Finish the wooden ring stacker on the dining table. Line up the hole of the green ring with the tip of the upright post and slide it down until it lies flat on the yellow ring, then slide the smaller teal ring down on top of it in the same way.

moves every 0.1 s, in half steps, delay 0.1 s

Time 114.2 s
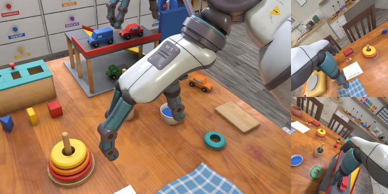C539 R498581446500600500416500446119t521486652i530630654m506630655e571565555 L503580330500600500584500554119t522514652i530370654m506370654e615565280

hold
L502504511t500497501i500503501m500504500
L509510530t500496501i500505501m500505500
L516522558500502500500t500496501m500505500
L523530582t500496501i500505500m500505500
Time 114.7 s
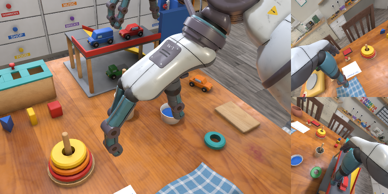C539 R498581446500600500416500446119t521486652i530630654m506630655e571565555 L505582335500600501584500554114t522510653i530375655m506374654e614567281

L527538600500506500500i500501500m500501500
L529540607500510500500t500488502i500506501m500503500e477524530
L530540605500514500500t500499500i500501500
L530538605501514498500t499500500m500501500
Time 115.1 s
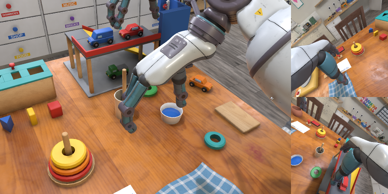C539 R498581446500600500416500446119t521486652i530630654m506630655e571565555 L511590356499600500588501548102t522502655i530380655m506378654e610573287

L530540605501516498500t500487501i500509501m500506500e476518534
L529540607501518498500t500501499i500500499m500501500e475490525
L528542604500518500500t500498500i500502500m500502500e474488527
L525540606500518500500t500508498i500495499m500498500e471504537
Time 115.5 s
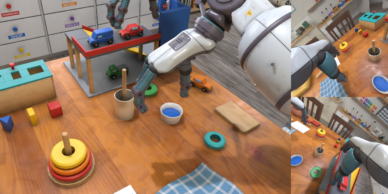C539 R498581446500600500416500446119t521486652i530630654m506630655e571565555 L517598377500600500593501538099t521500654i530382655m506381654e604573293

L521542606501518498500e469522547
L518542608503518499500e469526553
L515542606502518501500
L510544607500518500500
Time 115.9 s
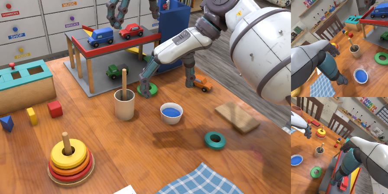C539 R498581446500600501416500446119t521486652i530630654m506630655e571565555 L521606398500600500597500526104t521504653i530380655m506380654e598578304

L502546606500516500500
L491546607500514500500e466516571
L479548605502512501500e460488567
L468546601502510501500e457474570
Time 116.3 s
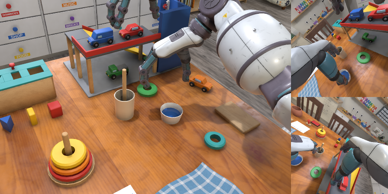C539 R498581446500600501416500446119t521486652i530630654m506630655e571565555 L519616420500600499599500516104t521505653i530380655m506380654e591580318

L458548593502506501500e462488576
L450550586e469508585
L454552569e479516573
L464544545
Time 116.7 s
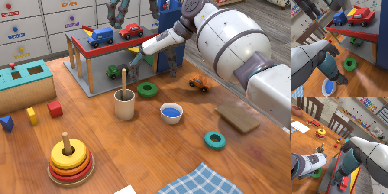C539 R498581446500600501416500446119t521486652i530630654m506630655e571565555 L511626437501600500599499513104t521505653i530380655m506380654e584579334

L481532519
L492514506
hold
hold
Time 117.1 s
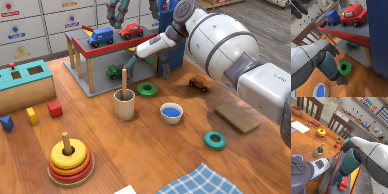C539 R498581446500600500416500446119t521486652i530630654m506630655e571566555 L508630440500600500599500513104t521505653i530380655m506380654e584581338

hold
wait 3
L499500497
hold
hold
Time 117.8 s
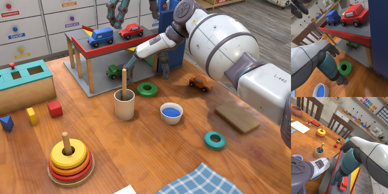C539 R498581446500600500416500446119t521486652i530630654m506630655e571565555 L508630440500600500599500514104t521505653i530380655m506380654e584581337

hold
L500512500t500497500i500502500m500502500
L500528500t500493500i500506500m500506500
L498546499t500491500i500509500m500509500
L498552499t500490500i500510500m500510500
